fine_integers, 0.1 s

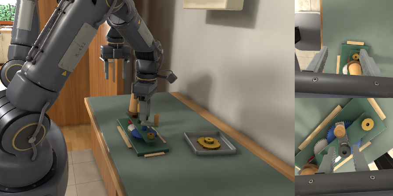R 443 -31 992, 0 0 -100, -66 -75 0, 31. L 408 202 1077, 0 0 -100, 100 -7 0, 60. Base. Camera 106 -772 1330, 40 86 -32, 91 -40 5
44253,-3118,99162,29348,-11140,3,3135,40825,20157,107695,-22982,-21414,6,6014,0,0,0

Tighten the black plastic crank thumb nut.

44211,-3088,99099,31227,-3164,-2,3135,40825,20165,107697,-22984,-21398,14,6014,-3,-3,0
